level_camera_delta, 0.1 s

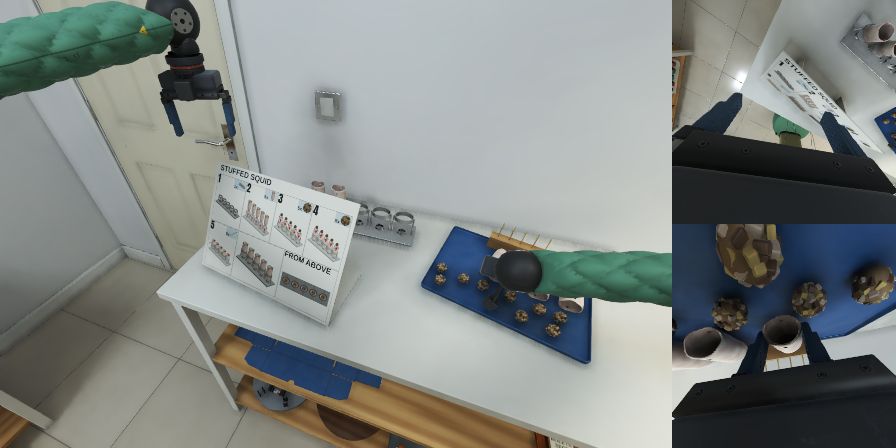R 439 604 531, 33 72 61, -88 0 47, 46. L -298 259 657, 0 100 0, 100 0 0, 110. Base. Camera 634, 0 63 77, 100 0 0

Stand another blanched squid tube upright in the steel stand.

R501487500500500500490 L500500500500500500500 B500500500
